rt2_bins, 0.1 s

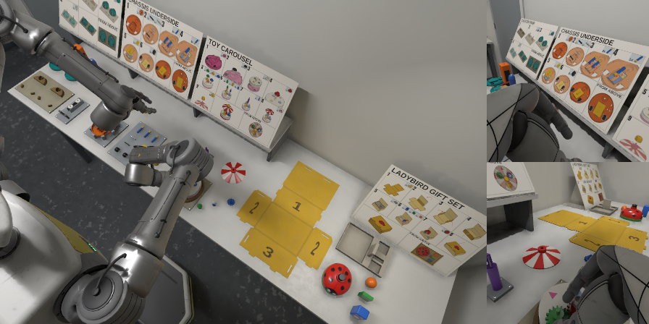R 529 22 877, 48 12 -87, 29 -96 3, 14, tips 15 29 134, 17 70 135, 7 48 72, -11 44 65. L 603 201 1142, 55 -26 -79, -43 -90 0, 16, tips 15 -28 134, 16 -73 136, 7 -47 80, -11 -44 71. Base. Camera 201 -449 2015, 41 24 -88, 57 -82 4

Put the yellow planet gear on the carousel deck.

0 126 128 136 128 128 128 226 128 128 128 128 128 128 128 127 130 128 128 128 128 128 128 128 128 128 215 128 128 128 128 128 128 128 128 128 128 128 128 128 128 128
